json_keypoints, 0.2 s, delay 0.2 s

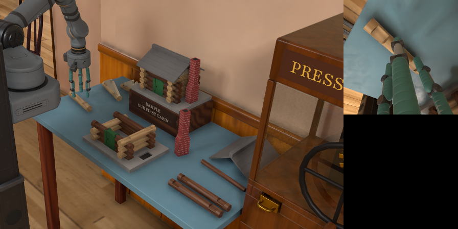R 468 260 56, 0 -2 -100, 99 -15 0, 54. Base. Camera -585 -1221 997, 65 57 -50, 69 -73 7
{"arm": {"points": [467.9, 262.3, 175.6, 431.1, 266.0, 55.6, 504.1, 254.7, 55.6]}, "base": [0.0, 0.0, 0.000]}

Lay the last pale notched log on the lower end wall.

{"arm": {"points": [468.5, 260.0, 162.8, 432.4, 265.0, 42.6, 505.5, 253.6, 43.0]}, "base": [0.1, 0.1, 0.000]}
